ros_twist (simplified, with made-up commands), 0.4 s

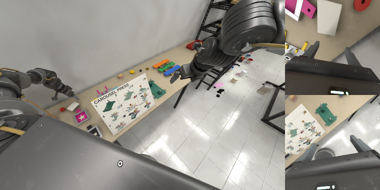R 534 -43 402, 41 19 -89, 54 -84 7, 110. L 384 754 72, 17 -1 -99, 8 100 0, 82. Base. Head 20 52. Camera 122 26 729, 58 21 -79, 34 -94 0

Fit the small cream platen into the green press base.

right_twist: {linear: {x: 0.000, y: 0.000, z: 0.000}, angular: {x: 0.00, y: 0.00, z: 0.00}}
right_gripper: {position: 0.110}
left_twist: {linear: {x: -0.067, y: -0.026, z: -0.023}, angular: {x: 0.01, y: 0.00, z: -0.02}}
left_gripper: {position: 0.082}
cmd_vel: {linear: {x: 0.000, y: 0.000}, angular: {z: 0.000}}
head: {pan: 0.00, tilt: 0.00}
